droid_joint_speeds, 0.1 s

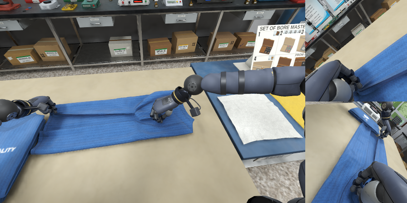R joints 93 45 -113 107 113 -36 -43, 455 -87 35, 0 4 -100, 4 100 4, 0, tips 11 54 117, 21 46 121, 4 63 127, -13 58 121, -28 59 109. L joints 39 73 -51 101 50 -44 37, 564 414 30, 12 0 -99, -99 -1 -12, 0, tips 14 -59 115, 21 -50 123, 3 -58 126, -12 -56 122, -28 -58 109. Torso joints 635. Base. Head -7 49. Camera 128 -9 544, 66 -8 -75, -12 -99 0

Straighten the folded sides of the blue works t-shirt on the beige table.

[-0.01, -0.01, 0.01, 0.00, 0.01, -0.02, -0.03, 0.78, 0.015, -0.058, 0.002, -0.006, 0.018, 0.002, 0.000, 0.000, 0.000, 0.000, 0.000, 0.000, 0.000, 0.017, 0.000, 0.02, 0.01, -0.01, 0.03, 0.04, -0.08, -0.02, 0.75, 0.006, 0.063, 0.008, 0.002, -0.025, 0.003, 0.004, -0.011, -0.002, 0.000, 0.000, 0.000, 0.000, 0.000, 0.000, 0.000, 0.000, 0.000, 0.00, 0.00, 0.00]
